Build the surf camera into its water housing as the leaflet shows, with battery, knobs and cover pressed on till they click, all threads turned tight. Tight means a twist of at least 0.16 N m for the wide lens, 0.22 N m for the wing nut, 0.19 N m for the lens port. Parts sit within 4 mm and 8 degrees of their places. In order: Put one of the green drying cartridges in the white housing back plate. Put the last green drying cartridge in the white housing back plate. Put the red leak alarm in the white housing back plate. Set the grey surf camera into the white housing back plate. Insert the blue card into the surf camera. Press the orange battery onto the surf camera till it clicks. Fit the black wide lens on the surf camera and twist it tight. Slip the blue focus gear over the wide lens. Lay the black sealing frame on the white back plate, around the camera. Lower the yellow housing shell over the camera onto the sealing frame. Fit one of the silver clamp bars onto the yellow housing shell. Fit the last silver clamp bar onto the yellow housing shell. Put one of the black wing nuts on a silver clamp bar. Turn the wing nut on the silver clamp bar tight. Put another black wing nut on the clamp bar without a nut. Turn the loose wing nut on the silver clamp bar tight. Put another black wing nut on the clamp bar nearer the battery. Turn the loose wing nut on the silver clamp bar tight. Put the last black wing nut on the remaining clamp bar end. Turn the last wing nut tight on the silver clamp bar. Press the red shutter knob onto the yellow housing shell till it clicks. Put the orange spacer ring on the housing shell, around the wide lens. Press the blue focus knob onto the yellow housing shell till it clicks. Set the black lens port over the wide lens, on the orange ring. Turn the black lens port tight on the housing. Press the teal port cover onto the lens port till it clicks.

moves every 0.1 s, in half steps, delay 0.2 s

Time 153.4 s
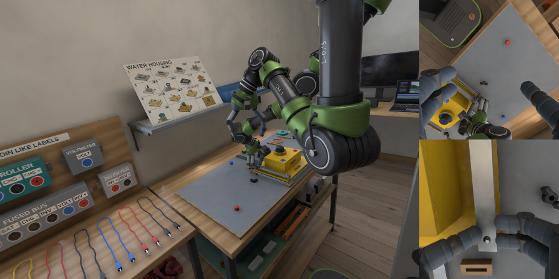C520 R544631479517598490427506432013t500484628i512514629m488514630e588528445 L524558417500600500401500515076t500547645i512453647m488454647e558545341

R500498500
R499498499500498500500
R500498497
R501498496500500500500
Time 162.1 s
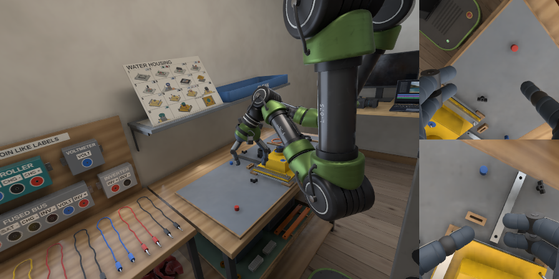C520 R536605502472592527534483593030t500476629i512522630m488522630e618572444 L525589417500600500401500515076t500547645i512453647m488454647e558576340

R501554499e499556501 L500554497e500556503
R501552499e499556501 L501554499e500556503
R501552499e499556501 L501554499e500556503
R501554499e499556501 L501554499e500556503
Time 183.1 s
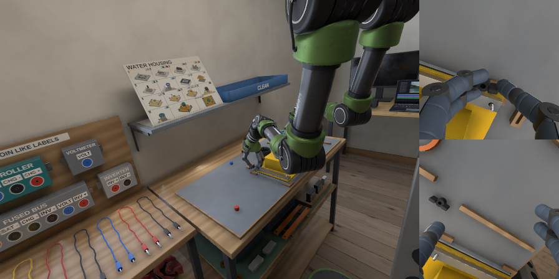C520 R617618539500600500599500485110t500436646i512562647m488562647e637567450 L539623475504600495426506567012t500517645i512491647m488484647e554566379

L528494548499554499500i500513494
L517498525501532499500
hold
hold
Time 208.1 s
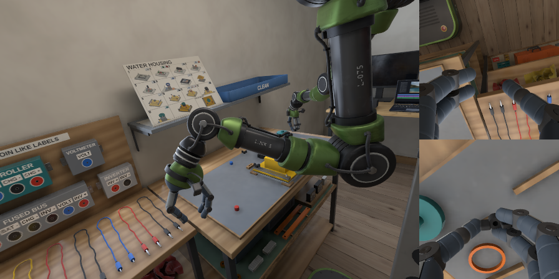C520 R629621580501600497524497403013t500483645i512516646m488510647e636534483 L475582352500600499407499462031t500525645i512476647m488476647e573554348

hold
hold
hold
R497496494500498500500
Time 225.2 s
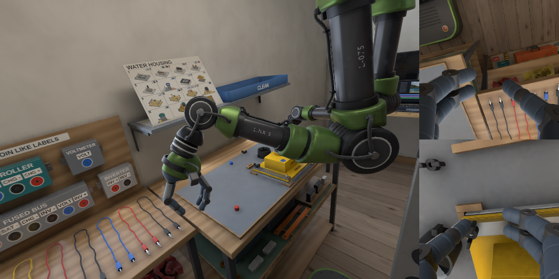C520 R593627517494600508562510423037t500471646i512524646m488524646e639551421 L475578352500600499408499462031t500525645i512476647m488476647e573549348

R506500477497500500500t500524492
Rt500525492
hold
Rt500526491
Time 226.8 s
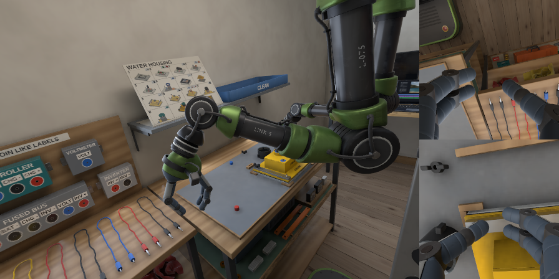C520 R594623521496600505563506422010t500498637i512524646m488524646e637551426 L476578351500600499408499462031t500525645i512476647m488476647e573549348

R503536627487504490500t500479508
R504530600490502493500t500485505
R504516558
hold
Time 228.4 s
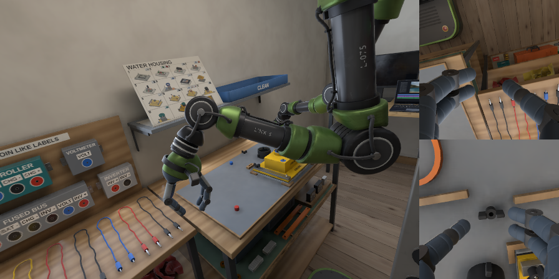C520 R594632545502600497561496421046t500468646i512531646m488531646e628544457 L475578351500600499408499462031t500525645i512476647m488476647e573549348

R501528501
hold
hold
hold
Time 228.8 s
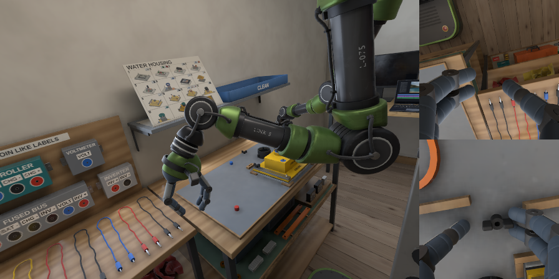C520 R593637547503600497560496420046t500468645i512531646m488531646e627543460 L475578352500600499408499462031t500525645i512476647m488476647e573549348

hold
hold
Rt500505500i500495500m500496500
hold
Rt500505500m500496500
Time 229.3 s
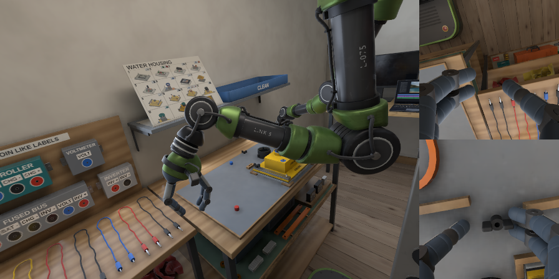C520 R593637547502600498560497420045t500468645i512530646m488530646e627543460 L475578352500600499408499462031t500525645i512476647m488476647e573549348

Rt500505500i500495500m500496500
Rt500505500m500496500
Rt500505500i500495500m500496500
Rt500505500i500496500m500496500
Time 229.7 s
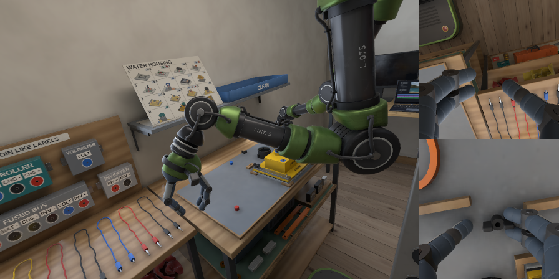C520 R593637547502600498560497420035t500473646i512524646m488525646e627543460 L475578352500600499408499462031t500525645i512476647m488476647e573549348

Rt500505500i500496500m500496500
Rt500506500i500496501m500496501
Ri500496500m500496500
Rt500506500i500495500m500496500
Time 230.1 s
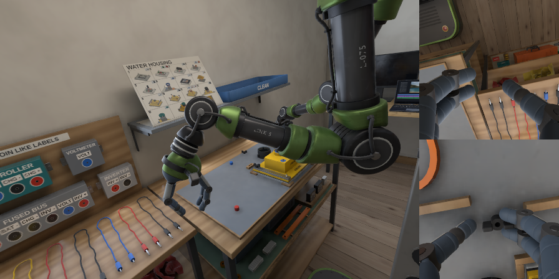C520 R593637547502600498560497420026t500477646i512520647m488521646e627543460 L475578352500600499408499462031t500525645i512476647m488476647e573549348

Rt500506500i500494500m500495500
Rt500506500i500495500m500495500
R501502496t500502499i500494500m500499500
Rt500501499i500494500m500501500
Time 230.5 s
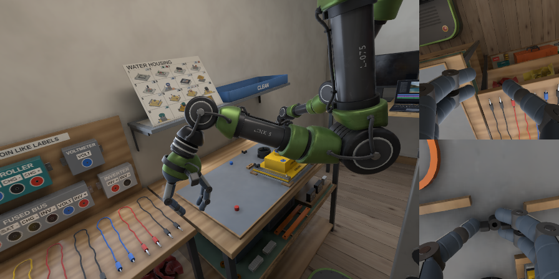C520 R593637547502600498560497420018t500481647i512515647m488517647e627543460 L475578352500600499408499462031t500525645i512476647m488476647e573549348

Ri500493499
Ri500493499
Ri500495499m500499500
Rt500508497i500493497m500494498
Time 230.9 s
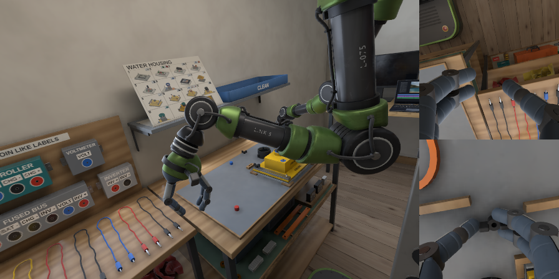C520 R593637547502600498560497420018t500480646i512511648m488517647e627543460 L475578352500600499408499462031t500525645i512476647m488476647e573549348

Rt500514495i500489495m500490497
Rt500518492i500486493m500487495
Rt500517493
Rt500516494
hold
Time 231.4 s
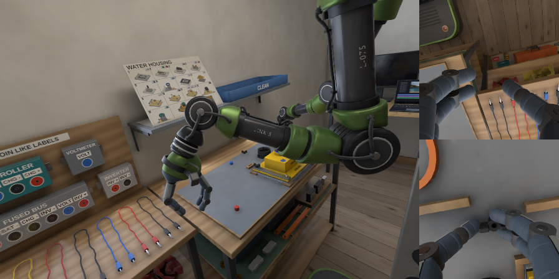C520 R593637546503600497560496420013t500482645i512509647m488515646e627543460 L475578352500600499408499462031t500525645i512476647m488476647e573549348

hold
R501488499t500511496i500491496m500492497
R501472496500496500500
R504444484500490500500
R510418467500480500500t500510497
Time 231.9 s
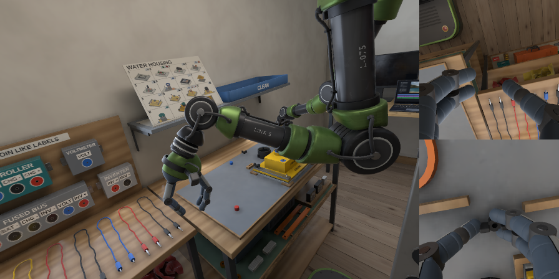C520 R593636546503600497560496420014t500482645i512509647m488515646e627543459 L475578352500600499408499462031t500525645i512476647m488476647e573549348

R518396445500464500500
R525386421499450499500t500512496i500489496m500490497
R534400395499434499500t500514495i500488495m500489496
R541422374497420497500t500516494i500487494m500488495
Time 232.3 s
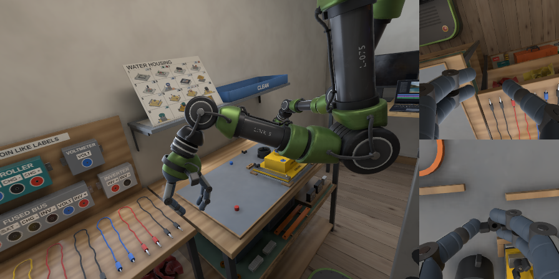C520 R596622539503600498572496431014t500482645i512509647m488515646e631548447 L475578352500600499408499462031t500525645i512476647m488476647e573549348

R545454358497408497500
R546478351497402497500t500515494
R548496347499400499500m500489496
R548506347499400499500
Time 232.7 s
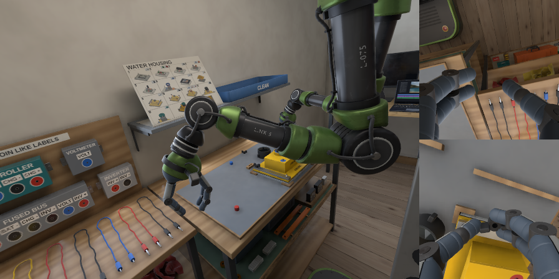C520 R603612519506600499595494471013t500483645i512509647m488515646e637551430 L475578352500600499408499462031t500525645i512476647m488476647e573549348

R545526356499406499500
R541546368499414499500
R534554392499430499500
R524550419499448499500
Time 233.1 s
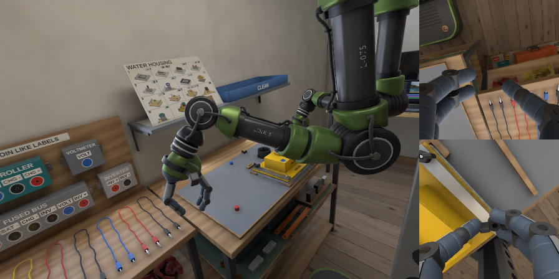C520 R610615496507600503597493523013t500483645i512509647m488515646e640550414 L475578352500600499408499462031t500525645i512476647m488476647e573549348

R514534452499468499500t500511496i500491496m500493497
hold
R503508492
hold
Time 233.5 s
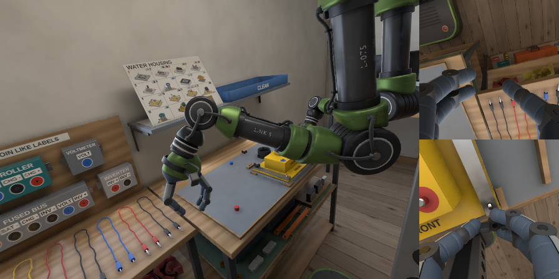C520 R613621486507600504589492545014t500483645i512510647m488516646e641550408 L475578351500600499408499462031t500525645i512476647m488476647e573549348

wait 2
R501498499
hold
R500500503
R497504506
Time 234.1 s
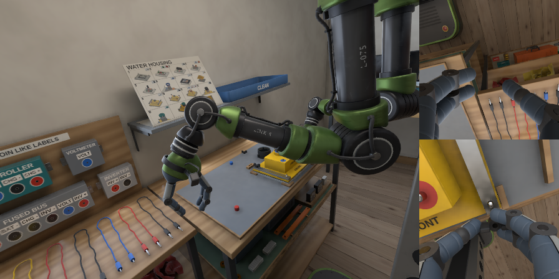C520 R613622485507600504589492545014t500483645i512510647m488516646e641550408 L475578352500600499408499462031t500525645i512476647m488476647e573549348

R496506510
R496508510
R496506510501500501500
R496508510
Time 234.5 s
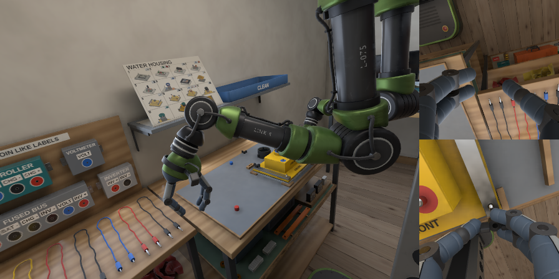C520 R612622487507600504589492545014t500483645i512510647m488516646e641550409 L475578352500600499408499462031t500525645i512476647m488476647e573549348

R494506508
R496508507501500501500
R497508506
R500510503
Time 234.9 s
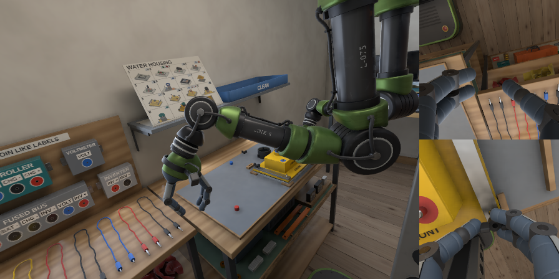C520 R611624488506600504589492545014t500483645i512510647m488516646e641550411 L475578352500600499408499462031t500525645i512476647m488476647e573549348

R501510501
R500510500
R501510499
R501510499i500490496m500491498
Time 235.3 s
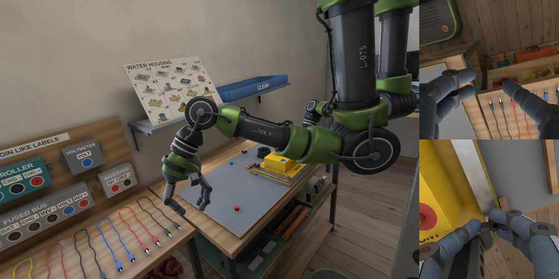C520 R611625489506600505589493545014t500482645i512510647m488516646e641550411 L475578352500600499408499462031t500525645i512476647m488476647e573549348

R501508499m500492498
R501506499
Ri500491496m500491497
hold
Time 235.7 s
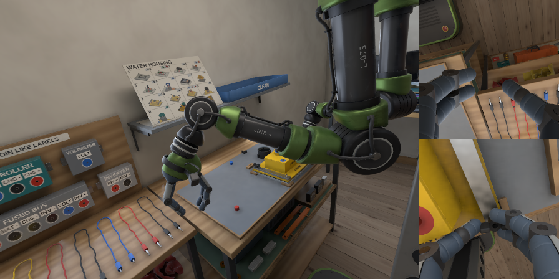C520 R611627489506600505589493545013t500483645i512509647m488516646e641550412 L475578352500600499408499462031t500525645i512476647m488476647e573549348

Rt500513495i500490495m500489496
Rt500511497i500492497m500491497
Rt500511496
hold
Rt500505498i500496498m500495498
Rt500500499i500499500m500499500
Rt500499500i500501500m500501500
R501498499t500498500i500503500m500503500
R501490499t500497500i500504500m500504500
R501480499t500493500i500512500m500508500
R513472499497500506500i500516500m500508500
R535468499492500514500t500497501i500514500m500508500
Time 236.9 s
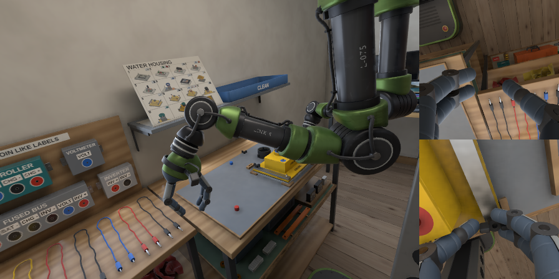C520 R611627489506600505589493545020t500479645i512512647m488519647e641550411 L475578352500600499408499462031t500525645i512476647m488476647e573549348

R551478497487500521500i500506500m500503500
R557492497486500523500i500500499m500499500
R547510496487500518500t500502500i500498500
R530522496
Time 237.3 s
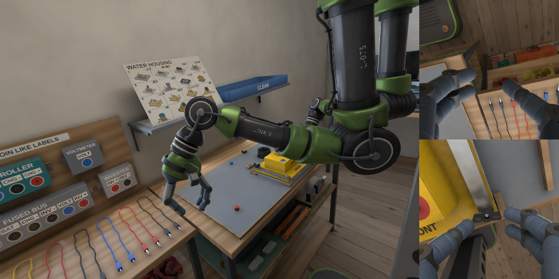C520 R616622488498600500589501545036t500474646i512526647m488527647e639550412 L475578351500600499408499462031t500525645i512476647m488476647e573549348

R507524496
R486516497m500499500
R472506500
R465500507
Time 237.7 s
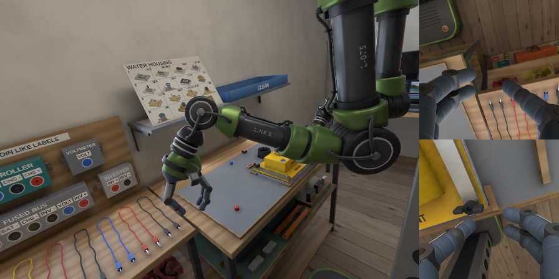C520 R620625488492600496589509545033t500475646i512524647m488525647e638551414 L475578352500600499408499462031t500525645i512476647m488476647e573549348

R469500517
R477500528
R489500537t500498500
R502498541
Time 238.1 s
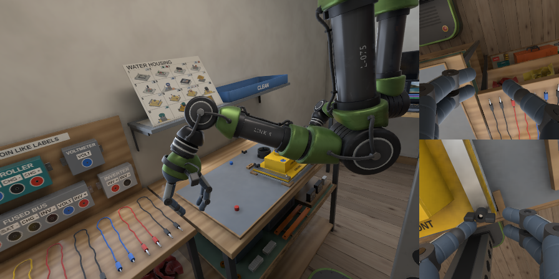C520 R615626489492600496589509545031t500476646i512524647m488524646e639551417 L475578351500600499408499462031t500525645i512476647m488476647e573549348

R514500537
R526498531
R535500518
R540498506t500503499
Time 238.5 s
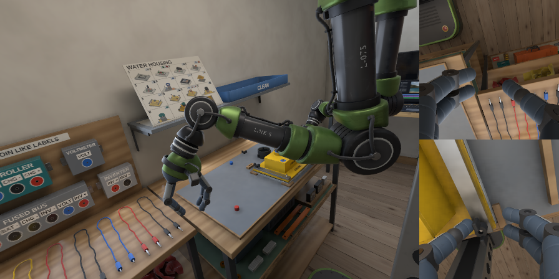C520 R615626495492600496589509545035t500473646i512524647m488524646e638551422 L475578352500600499408499462031t500525645i512476647m488476647e573549348

R540500491t500504499
R535500479t500505499
R527500467t500505499
R514500458t500505499
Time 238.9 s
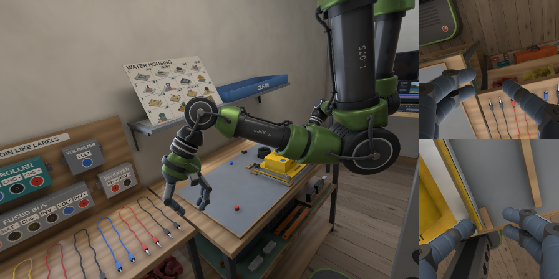C520 R620626496492600496589509545036t500472646i512524647m488524646e638551422 L475578352500600499408499462031t500525645i512476647m488476647e573549348

R498500456
R486500458
R473500468
R465500479t500497501
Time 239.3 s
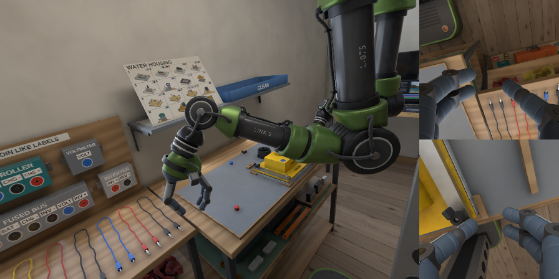C520 R623626491492600496589509545028t500479644i512524647m488524646e638551417 L475578352500600499408499462031t500525645i512476647m488476647e573549348

R462500493t500495502
R460502506t500493502
R466502520t500492502
R476500530
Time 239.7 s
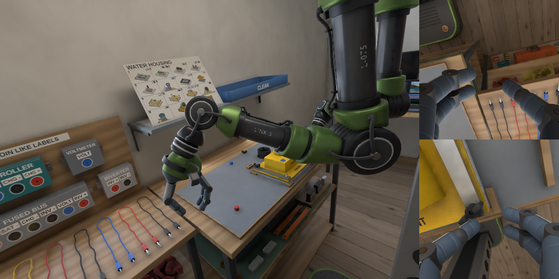C520 R618626488492600496589509545028t500480644i512524647m488524646e638551415 L475578352500600499407499462031t500525645i512476647m488476647e573549348

R490500538t500495501
R504498541
R517500534
R530500527t500501500
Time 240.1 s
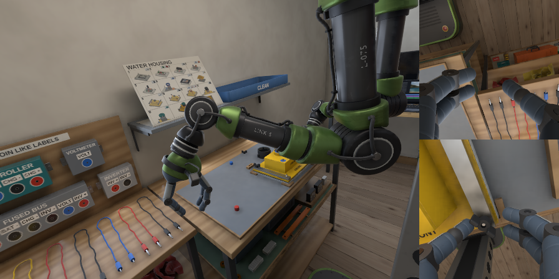C520 R614626492492600496589509545036t500472646i512524647m488524646e638551420 L475578351500600499408499462031t500525645i512476647m488476647e573549348

R535500513t500503499
R540500500t500504499
R538500487t500506499
R532500473t500507499
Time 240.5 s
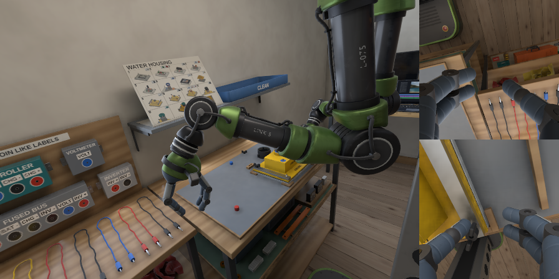C520 R618626497492600496589509545038t500469647i512524647m488524646e638551423 L475578352500600499408499462031t500525645i512476647m488476647e573549348

R523500463t500507499
R510500456t500506499
R496500456t500503499
R480500460
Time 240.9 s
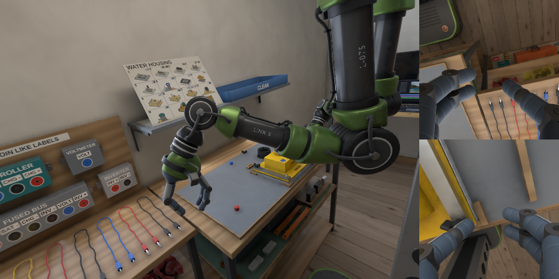C520 R623626494492600496589509545031t500476645i512524647m488524646e638551419 L475578352500600499408499462031t500525645i512476647m488476647e573549348

R476500470t500498500
R480500480t500496501
Rt500495501
Rt500494502
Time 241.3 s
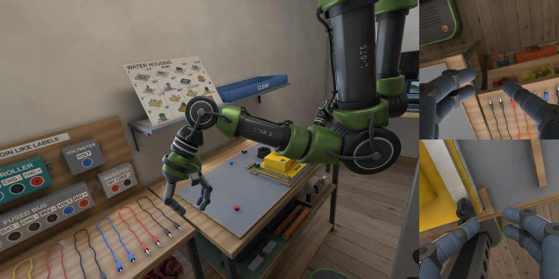C520 R621626489492600496589509545027t500481644i512524647m488524646e638551415 L475578352500600499408499462031t500525645i512476647m488476647e573549348

Rt500493502
Rt500493502
Rt500493501
Rt500493501
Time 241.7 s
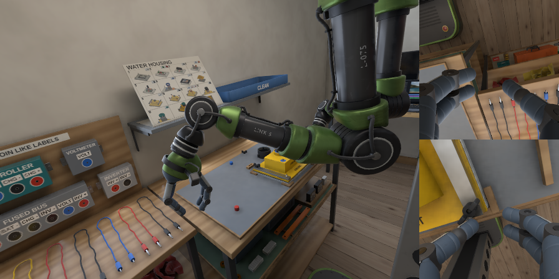C520 R620626488492600496589509545030t500478645i512524647m488524646e638551415 L475578352500600499408499462031t500525645i512476647m488476647e573549348

hold
R497500497
R486500497
R475500500
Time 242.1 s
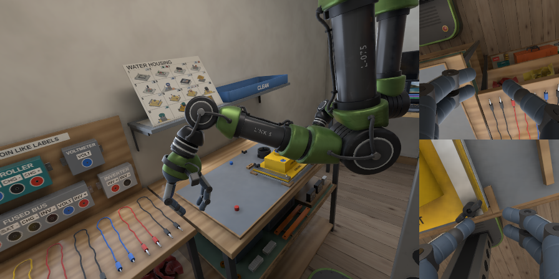C520 R620626488492600496589509545034t500473646i512524647m488524646e638551415 L475578352500600499408499462031t500525645i512476647m488476647e573549348

R466500509t500498501
R468500518
R477500528t500499500
R487500535
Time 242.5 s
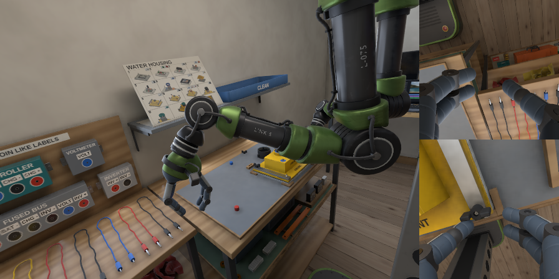C520 R616626488492600496589509545035t500472646i512524647m488524646e639551416 L475578351500600499408499462031t500525645i512476647m488476647e573549348

R503500540t500501500
R516500535t500502500
R528500528t500503499
R535500515t500504499
